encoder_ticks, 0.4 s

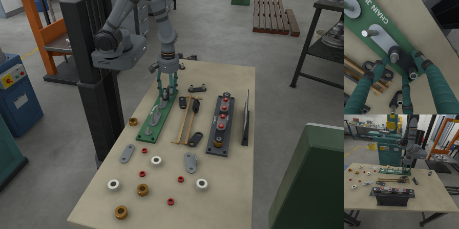R joints 76 -84 27 136 -4 20 -88, 359 -113 882, 0 0 -100, -100 0 0, 68. Torso joints 772. Base. Camera 652 -1127 1581, -21 76 -62, 97 26 -1
2915,1087,2354,3591,1998,2280,1052,68,772,0,0,2048

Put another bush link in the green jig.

2905,1093,2316,3593,1986,2321,1046,68,772,0,0,2048
